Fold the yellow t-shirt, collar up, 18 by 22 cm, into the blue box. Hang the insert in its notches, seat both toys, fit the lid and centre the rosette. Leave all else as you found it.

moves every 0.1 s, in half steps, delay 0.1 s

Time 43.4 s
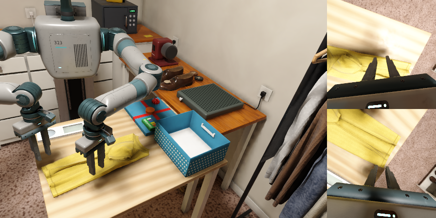C534 R402669407505600492444496417030e313600415 L455668394500600499443499417033e497601470

R499502504501538496500 L443500469503536500500e423494467
R500504503501528498500 L443504469500526500500
R500512503501518498500 L440510470500518500500
R502516501498512499500 L438516470499514502500
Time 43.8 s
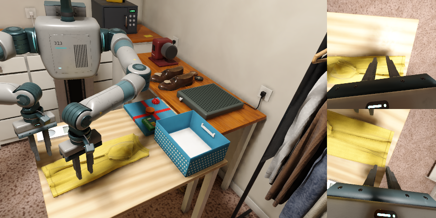C534 R402670407506599491427498431033e313600415 L445669388500600501428500431033e485600465

R502520501498510499500 L438522473502510501500
R500522503498508499500 L439528476502508501500
R502524504501506498500 L443528479500506500500
R503524502501506498500 L447526482499506502500
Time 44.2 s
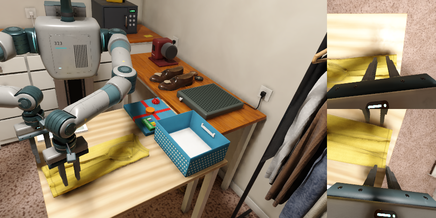C534 R402673407506599490423498436033e313602415 L434673383499600502423501436033e471602460

R503520500500506500500 L454522485499506502500
R503516500 L460518487
R502512501498504499500 L470516491500504500500
R500510503 L476512493
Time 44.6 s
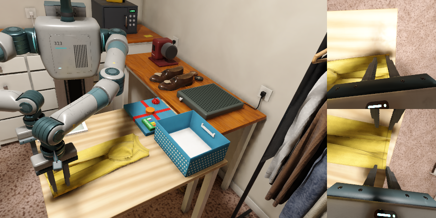C534 R402677407506599491421499438033e314605415 L427677380499600503421500438033e459605458

hold
hold
R503498502 L499498504
L501498506
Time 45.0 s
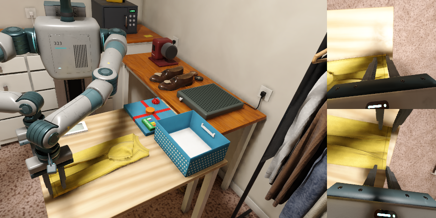C534 R402678407506599490421499439033e313606415 L424678378499600503421501439033e453606458

hold
hold
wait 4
R502500501 L503500507
R503504502 L504502508
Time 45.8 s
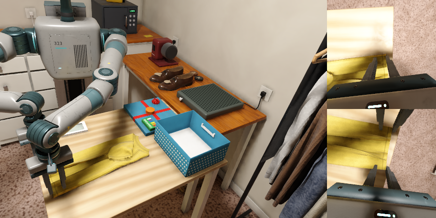C534 R402678407506599490421499439033e313606415 L424678378499600503421501439033e453606458

R506510502 L506508509
R506514502 L507512507
R506516502 L505516506
R503518502 L503518507
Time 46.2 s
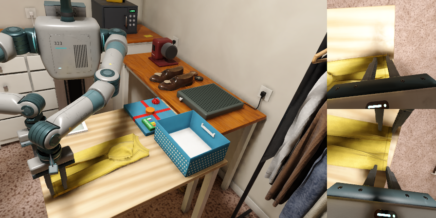C534 R403680407506599490421499439033e314607415 L425680379499600503421501439033e454607458

R502518504 L501518506
R500516503 L501518506
R500512503500500500497 L501514506500502500497
R500508503500500500496 L502510504500502500496
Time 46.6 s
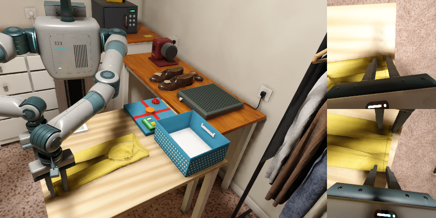C534 R403684407506599490421499439033e315609415 L425684379499600503421501439033e454609458

R500506503500500500509 L502506504
hold
hold
hold
L502506504500500500503
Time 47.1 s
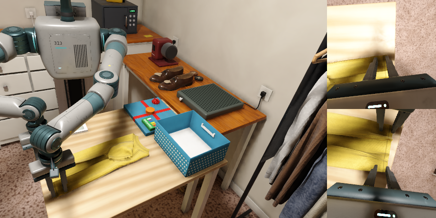C534 R403684407507599490421499439031e314609415 L425684379499600502420500440029e453609458

hold
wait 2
R500504503 L504504505
R502504504500502503496 L505504506500500500495
R504504505
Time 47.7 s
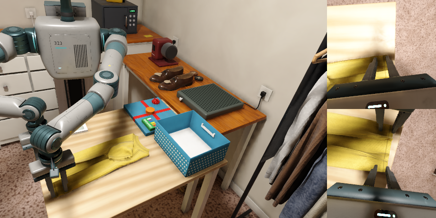C534 R403684407507599490421499439031e314609415 L425684379499600502420500440032e453609458

R504506505500500500490 L507506507500500500495
R504506505500500500500 L507506507
R504506505500500500497 L506504509500498500495e503498500
L507504507
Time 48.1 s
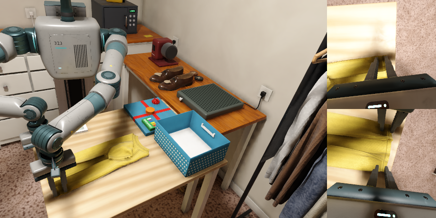C534 R404684407507599490420499439022e315609415 L425684380498600502420500440023e455609458

R504506505499500502495 L507504507500500500495
R505506506 L507506507
R504506505500500500495 L507506507500500500495
R505506506 L507506507
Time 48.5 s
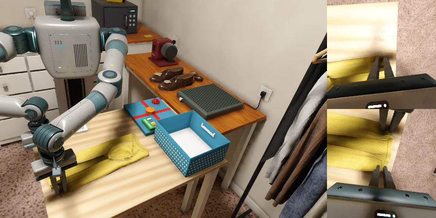C534 R404684408506599490420499439014e316609415 L426684380498600502420500439014e457609458

R504506505502500501497 L507504507500500500497
R505506506 L507504507
hold
R504506505 L505504506
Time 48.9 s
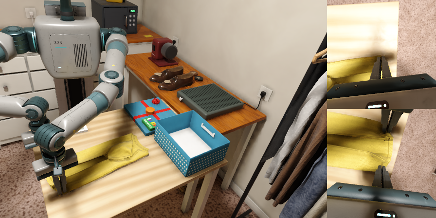C534 R405684408506599490420499439003e317609415 L426684381498600502420500439005e459609459

hold
hold
hold
hold
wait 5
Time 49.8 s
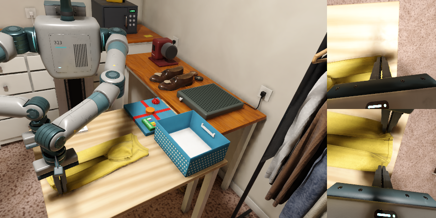C534 R405684408506599490420499439003e317609415 L427684381498600502420500440005e460609459

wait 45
R502502504 L504500505
R502496504 L504496505
R504490505 L505488506
R504484505499500502500 L505482506
R504476505499500502495 L505476506
R505470506 L504472508499500502500
